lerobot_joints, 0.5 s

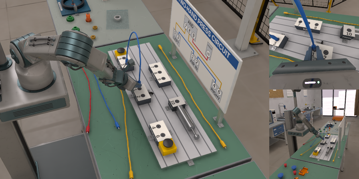R joints 67 56 45 139 -10 -28 -56, 493 -84 885, 67 24 -70, 34 -94 0, 14. Torso joints 589. Camera 132 -1070 1928, 23 66 -72, 94 -33 0
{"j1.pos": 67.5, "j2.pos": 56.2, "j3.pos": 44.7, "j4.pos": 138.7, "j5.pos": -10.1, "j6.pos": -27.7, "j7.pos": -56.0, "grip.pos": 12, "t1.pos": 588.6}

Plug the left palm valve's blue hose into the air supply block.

{"j1.pos": 67.4, "j2.pos": 59.4, "j3.pos": 43.6, "j4.pos": 137.6, "j5.pos": -11.9, "j6.pos": -28.7, "j7.pos": -56.5, "grip.pos": 0, "t1.pos": 588.7}
